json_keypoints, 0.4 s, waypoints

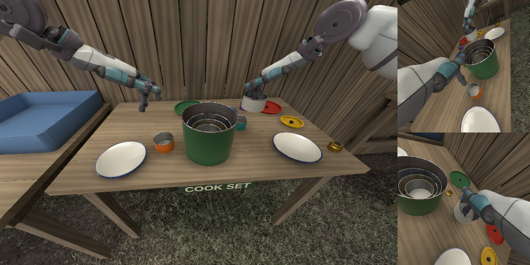R 720 -308 208, -10 -7 -99, 85 51 -12, 0, tips 73 128 91, 31 92 156, 5 159 148. L 633 174 240, 0 1 -100, -64 77 0, 0, tips 73 -128 91, 30 -86 154, 6 -161 147. Base. Head -4 39. Camera 264 -6 438, 77 -5 -63, -7 -100 0
{"right": {"points": [732.5, -299.9, 327.3, 711.5, -313.2, 209.5, 728.6, -303.1, 207.0], "thumb": [73.2, 128.2, 90.9], "index": [30.9, 91.7, 155.6], "middle": [5.1, 158.6, 147.6]}, "left": {"points": [632.5, 173.5, 360.0, 626.4, 181.9, 240.0, 639.3, 166.6, 240.0], "thumb": [73.2, -128.1, 91.1], "index": [29.7, -85.5, 154.4], "middle": [6.2, -160.6, 147.3]}, "base": [0.0, 0.0, 0.000], "head": [-0.066, 0.684]}

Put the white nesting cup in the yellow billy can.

{"right": {"points": [694.0, -223.2, 373.5, 672.6, -236.1, 255.7, 689.7, -225.9, 253.2], "thumb": [73.2, 128.8, 91.1], "index": [30.1, 86.9, 155.6], "middle": [5.1, 163.4, 144.6]}, "left": {"points": [632.4, 173.7, 360.0, 626.4, 182.0, 240.0, 639.3, 166.7, 239.9], "thumb": [72.9, -128.3, 91.0], "index": [29.7, -85.7, 154.4], "middle": [6.1, -160.5, 147.4]}, "base": [-0.1, 0.0, 0.000]}
